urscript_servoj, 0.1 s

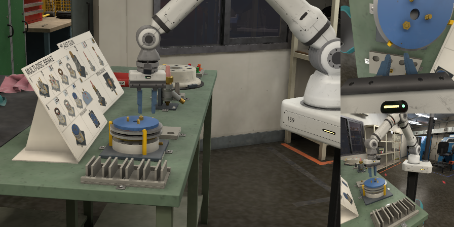R joints 27 40 94 0 45 89, 575 -267 106, 1 -1 -100, 90 -43 1, 30. Torso joints 585. Base. Camera 1468 1197 545, -54 -80 -25, -83 55 2
servoj([0.4767, 0.6924, 1.6457, -0.0074, 0.7921, 1.5481])
rq_move(185)
set_torso([0.585])
set_base([0.000, 0.000, 0.0000])

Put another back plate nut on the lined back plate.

servoj([0.5469, 0.7003, 1.6907, -0.0112, 0.7407, 1.0012])
set_base([0.000, 0.000, 0.0003])
